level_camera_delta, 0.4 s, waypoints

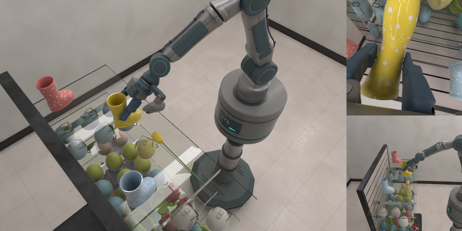R -191 815 609, -59 71 -40, 56 0 -83, 61. Camera 1068, 0 80 60, 100 0 0

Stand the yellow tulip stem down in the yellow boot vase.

R501501498500500500510
